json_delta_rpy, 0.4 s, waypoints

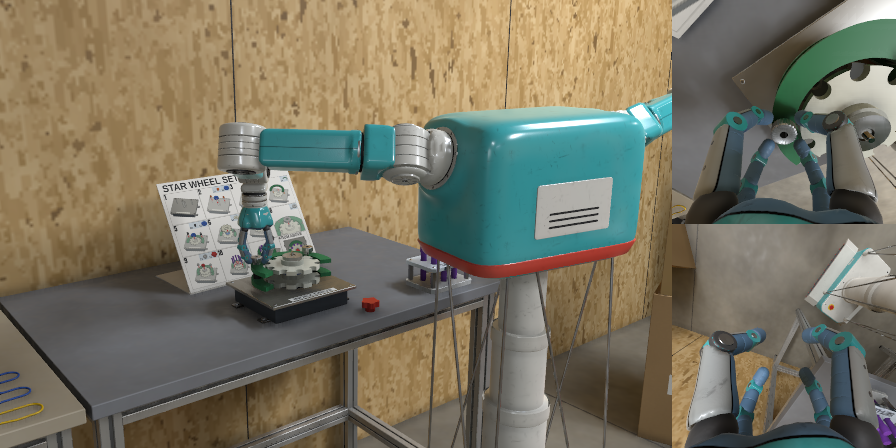R 280 -402 1002, 0 -1 -100, 20 98 -1, 56, tips 0 -35 123, 34 0 123, 0 35 123, -34 0 123. L 444 438 976, -1 0 -100, 42 -91 -1, 36, tips 0 25 123, 25 0 123, 0 -25 123, -25 0 123. Base. Camera -1125 1016 1494, 86 -44 -25, -45 -89 0

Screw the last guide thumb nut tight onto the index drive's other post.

{"right": {"position": {"x": 0.1, "y": -0.1, "z": -0.1}, "index": {"index_x": 0.1, "index_y": 0.0, "index_z": 0.1}, "middle": {"middle_x": 0.0, "middle_y": -0.6, "middle_z": 0.0}, "ring": {"ring_x": 0.1, "ring_y": 0.0, "ring_z": 0.1}}, "left": {"position": {"x": 0.3, "y": 0.1, "z": -0.6}, "rotation": {"roll": 0.3, "pitch": -0.3, "yaw": 54.9}, "index": {"index_x": -0.2, "index_y": 0.0, "index_z": -0.5}, "middle": {"middle_x": 0.0, "middle_y": 0.4, "middle_z": 0.0}, "ring": {"ring_x": 0.4, "ring_y": 0.0, "ring_z": -0.4}}, "base": {"forward": -0.1, "left": 0.0, "turn_left": 0.0}}
